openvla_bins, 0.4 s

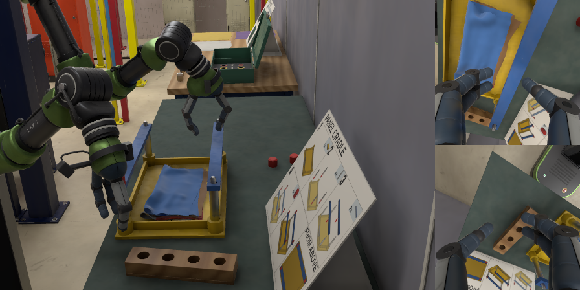R -185 127 901, 5 91 40, -54 -32 78, 41, tips 0 -30 145, 12 29 147, -12 29 146. L -27 -48 1276, 3 92 40, 98 -11 17, 43, tips 0 30 145, 12 -30 146, -12 -30 146. Base. Camera 668, -4 -91 -40

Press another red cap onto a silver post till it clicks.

128 128 128 128 128 128 85 128 128 128 128 128 128 128 128 128 176 110 166 128 115 123 88 128 128 128 128 128 128 128 128 128 128 128 128
